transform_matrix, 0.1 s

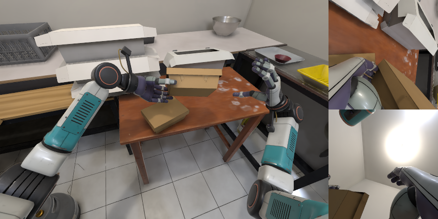R 451 -389 223, 72 69 6, -26 19 95, 93, tips 15 -25 115, 21 118 110, 4 119 114, -12 120 110, -29 114 88. L 540 -172 188, -36 -93 -5, -58 19 79, 93, tips 15 11 121, 22 -107 117, 4 -98 123, -12 -97 119, -28 -95 102. Camera 169 -25 474, 67 -22 -71, -30 -95 0
right matrix: -0.645 -0.260 0.718 0.451 0.696 0.187 0.693 -0.389 -0.315 0.947 0.061 0.223; gripper: 0.093; thumb: 0.015 -0.025 0.115; index: 0.021 0.118 0.110; middle: 0.004 0.119 0.114; ring: -0.012 0.120 0.110; little: -0.029 0.114 0.088
left matrix: 0.729 -0.579 -0.365 0.540 -0.317 0.187 -0.930 -0.172 0.607 0.794 -0.047 0.188; gripper: 0.093; thumb: 0.015 0.011 0.121; index: 0.022 -0.107 0.117; middle: 0.004 -0.098 0.123; ring: -0.012 -0.097 0.119; little: -0.028 -0.095 0.102

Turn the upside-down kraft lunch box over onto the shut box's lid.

right matrix: -0.637 -0.139 0.758 0.440 0.746 0.134 0.652 -0.409 -0.192 0.981 0.018 0.225; thumb: 0.014 -0.025 0.115; middle: 0.004 0.120 0.114; ring: -0.013 0.120 0.110
left matrix: 0.653 -0.697 -0.297 0.538 -0.268 0.155 -0.951 -0.159 0.709 0.700 -0.086 0.181; gripper: 0.084; thumb: 0.015 -0.013 0.123; index: 0.021 -0.090 0.122; middle: 0.004 -0.086 0.123
